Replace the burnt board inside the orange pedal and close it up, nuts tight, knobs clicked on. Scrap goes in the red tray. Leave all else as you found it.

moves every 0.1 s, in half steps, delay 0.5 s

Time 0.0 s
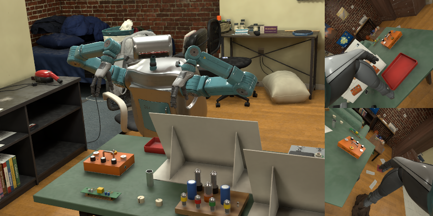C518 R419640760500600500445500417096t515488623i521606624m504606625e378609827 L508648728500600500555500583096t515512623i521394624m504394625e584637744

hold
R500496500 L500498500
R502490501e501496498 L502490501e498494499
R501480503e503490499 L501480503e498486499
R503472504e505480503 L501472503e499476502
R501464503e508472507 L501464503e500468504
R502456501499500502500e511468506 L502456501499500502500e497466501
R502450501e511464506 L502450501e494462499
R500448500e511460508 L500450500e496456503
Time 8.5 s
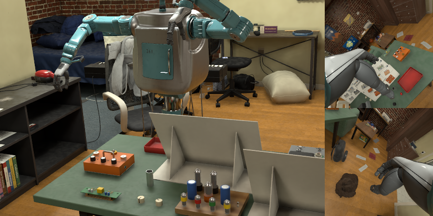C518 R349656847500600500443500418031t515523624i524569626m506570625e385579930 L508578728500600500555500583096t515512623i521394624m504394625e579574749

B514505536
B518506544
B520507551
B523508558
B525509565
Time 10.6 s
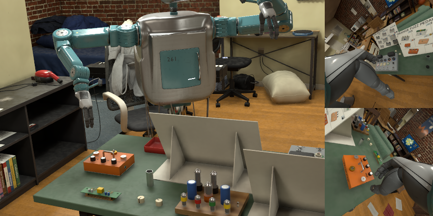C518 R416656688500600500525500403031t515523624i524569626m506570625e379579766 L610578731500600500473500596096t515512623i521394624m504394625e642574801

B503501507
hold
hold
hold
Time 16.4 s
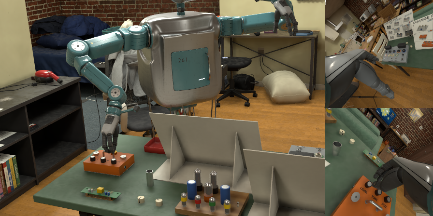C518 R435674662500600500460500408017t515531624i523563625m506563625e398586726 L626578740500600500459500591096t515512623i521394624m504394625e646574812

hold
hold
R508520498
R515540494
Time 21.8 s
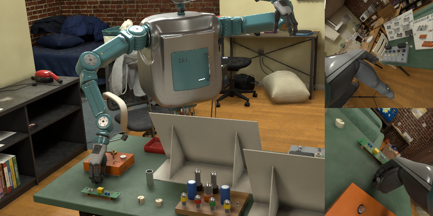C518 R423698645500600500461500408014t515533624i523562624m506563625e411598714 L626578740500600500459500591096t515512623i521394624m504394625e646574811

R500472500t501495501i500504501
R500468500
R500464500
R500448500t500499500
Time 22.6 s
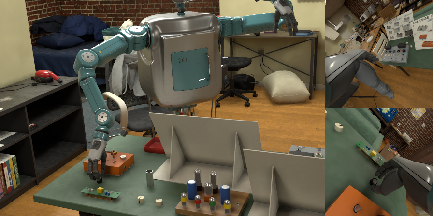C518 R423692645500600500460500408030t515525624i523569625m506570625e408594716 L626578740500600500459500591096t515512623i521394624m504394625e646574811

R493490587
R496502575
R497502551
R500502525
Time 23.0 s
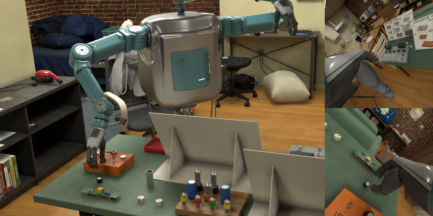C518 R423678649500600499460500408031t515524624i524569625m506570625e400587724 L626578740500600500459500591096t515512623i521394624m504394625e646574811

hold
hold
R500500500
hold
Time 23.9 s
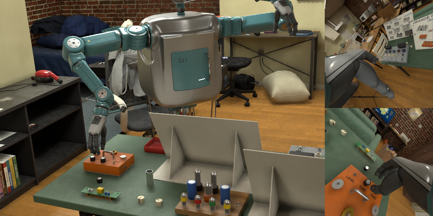C518 R422675667500600500460500408031t515524624i524569625m506570625e393583734 L626578740500600500459500591096t515512623i521394624m504394625e646574811

R508532498
R505528498
R500524500
R500514500
R500506500
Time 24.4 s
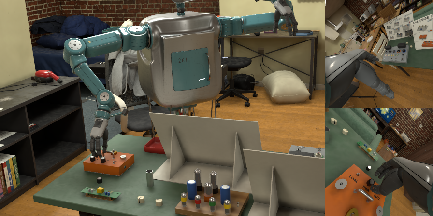C518 R424680666500600500460500408031t515524624i524569625m506570625e395585732 L626578740500600500459500591096t515512623i521394624m504394625e646574811

hold
hold
Rt500501500i500497500m500498500
Rt500507500i500491500m500492500
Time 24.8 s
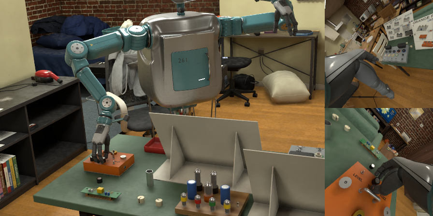C518 R425685666500600500460500408031t515524624i524569625m506570625e397588728 L626578740500600500459500591096t515512623i521394624m504394625e646574811

Rt500511500i500488500m500489500
Ri500494500m500490500
Rt500498500i499495500m500495500
Rt501504499i499496499m500499499
Rt501514495i498492497m499495497
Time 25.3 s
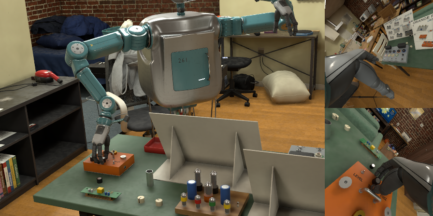C518 R425686666500600500460500408026t515526624i524566626m506568625e398588728 L626578740500600500459500591096t515512623i521394624m504394625e646574811

Rt502524491i498489495m499491495
R499498502t502524491i498489495m499490495
R497492501t501517495i498491497m500492497
R498482499t501518494i498490497m500491496
R498466499t501520493i498489496m500490496
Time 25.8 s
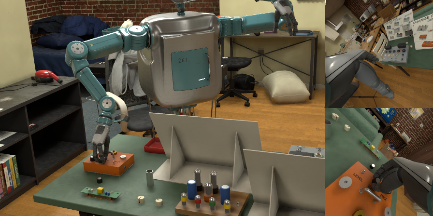C518 R425686666500600500460500408015t515531624i524559626m506561625e398588728 L626578740500600500459500591096t515512623i521394624m504394625e646574811

R499458502t501518494
R500462500t501515495i498492497m500492496
R501470498
R501482498
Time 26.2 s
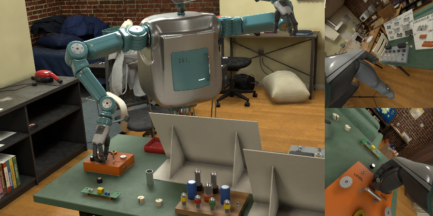C518 R425685666500600500460500408013t516533624i524559625m506561625e397587728 L626578740500600500459500591096t515512623i521394624m504394625e646574811

Rm500492497
hold
R500500500
hold
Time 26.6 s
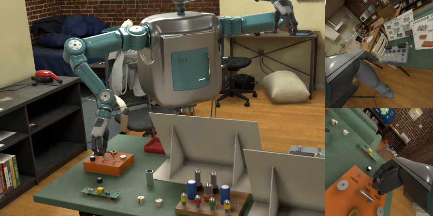C518 R425677666500600500460500408013t515532624i524558625m506561625e395584732 L626578740500600500459500591096t515512623i521394624m504394625e646574811

hold
R489500483
R474500463
R461500442
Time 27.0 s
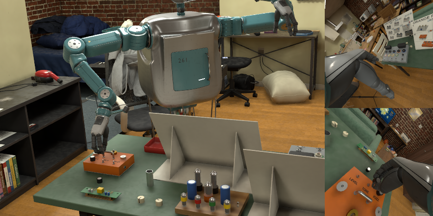C518 R425676666500600500460500408013t515532624i524558625m507561625e395584732 L626578740500600500459500591096t515512623i521394624m504394625e646574811

R453506431
R458524439t502517494m499491496
R469546456t503519493i498491497m499489495e529518459
R483564477t503522492i498489496m499488495
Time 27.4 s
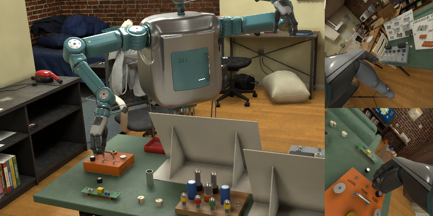C518 R423676664500600500460500408013t515532624i524558625m507561625e395584732 L626578740500600500459500591096t515512623i521394624m504394625e646574811

R494570490
R499568502
R501556503i497489496m499488494
R501540503t502519493i497491497m499489495
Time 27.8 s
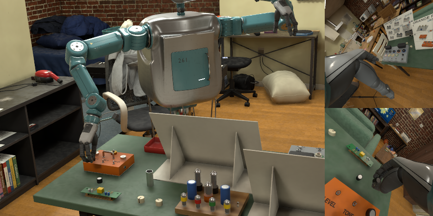C518 R414681650500600500460501408012t515533624i524558625m506561625e400588725 L626578740500600500459500591096t515512623i521394624m504394625e646574812

R500526500t502515495i498493498m500491496
R500512500
R500504500
Rt502518494i498492497m499491496
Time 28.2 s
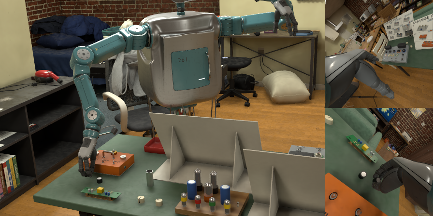C518 R413695649500600500460500408012t515533624i525558625m506561625e406594719 L626578740500600500459500591096t515512623i521394624m504394625e646574812

Rt503521493i498491497m499489496
Rt502517494i498493497m499492496
R500504500502498501500t501506499i499498499m500497499
Rt500499500i500501500m501501500
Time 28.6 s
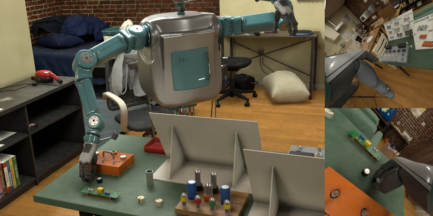C518 R413698649500600500460500408012t515532624i524558625m507561625e407596718 L626578740500600500459500591096t515512623i521394624m504394625e646574812

Rt500498500i500501500m501501500
R501502503500500500500t500498500i500502500m500502500
R501498503t500497500i500503500m500502500
R500494500t500494500i500508500m500506500
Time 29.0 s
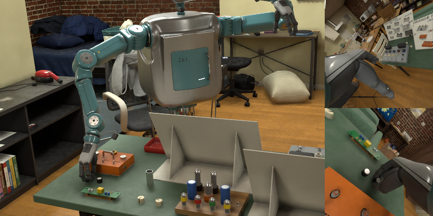C518 R413698649500600500460500408013t515532624i524558625m506561625e407596718 L626578740500600500459500591096t515512623i521394624m504394625e646574812

R498482499t501492500i500511500m500507500
R500472500t501496500i500508500m500505500
R502468501
R500464500
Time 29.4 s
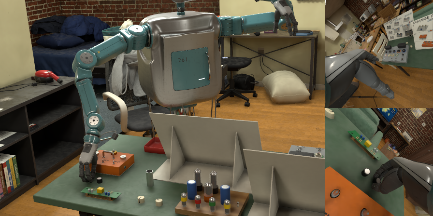C518 R413698649500600500461500408018t514529624i524561625m507564625e407596718 L626578740500600500459500591096t515512623i521394624m504394625e646574812

R499446502
R499428506
R497430530
R494444558501502498500
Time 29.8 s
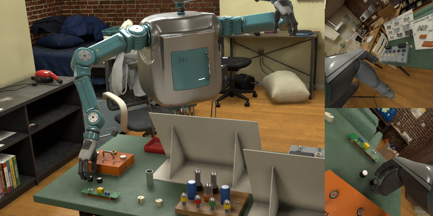C518 R413693649500600500461500408032t515523624i524570625m507570625e405593720 L626578740500600500459500591096t515512623i521394624m504394625e646574812

R490470581
R490490590
R493500576e477484551
R495502552e484494537 Le498504495
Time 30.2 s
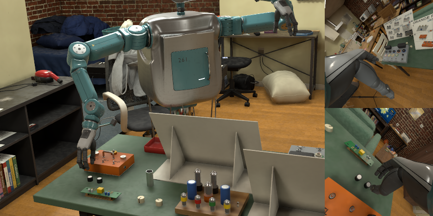C518 R413679652500600500461500408032t515524624i524570625m507570625e398586727 L626578740500600500459500591096t515512623i521394624m504394625e646574812

R497502526
hold
hold
hold
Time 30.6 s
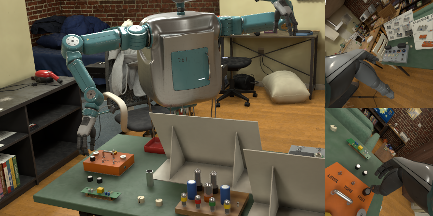C518 R411675667500600500460500409032t515524624i524570625m507570625e392582737 L626578740500600500459500591096t515512623i521394624m504394625e646574812

R500500500
hold
hold
R508518498
R515532494
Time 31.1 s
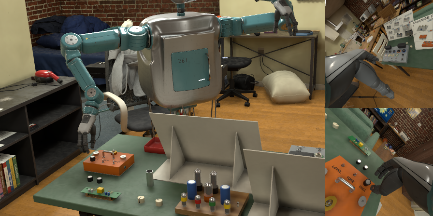C518 R411675672500600500460500409032t515524624i524570625m507570625e390581743 L626578740500600500459500591096t515512623i521394624m504394625e646575811

R515536494
R509532496
R505528498
R500524500
R499516502
hold
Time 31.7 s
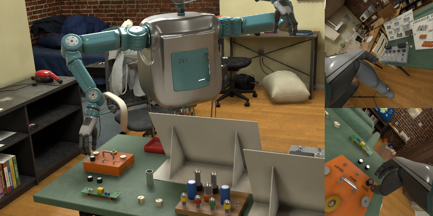C518 R413680671500600500460500408032t515524624i524570625m507570625e392583738 L626578740500600500459500591096t515512623i521394624m504394625e646575811

hold
hold
Rt500505500i499495500m500494500
Rt500511500i499489500m500489500
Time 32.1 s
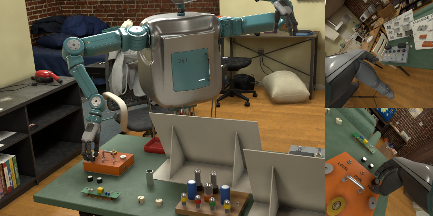C518 R413685671500600500460500409032t515524624i524570625m507570625e393585735 L626578740500600500459500591096t515512623i521394624m504394625e646575811

Rt500511500i500488500m500489500
Rt500508500i500495500m500494500
Rt500499500m499498499
Rt501508497i499496498m499495497
Rt502518493i498491497m499490495
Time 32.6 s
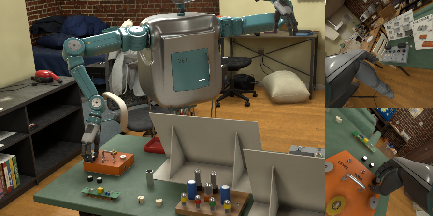C518 R413686671500600500460500409027t515526624i524568625m507567625e393585735 L626578740500600500459500591096t515512623i521394624m504394625e646575811

Rt502524491i498489496m499488494
R500496500
R498488499t500516495i499492498m500491497
R498476499m500490496
R500462500t501519493i499491497m500489496
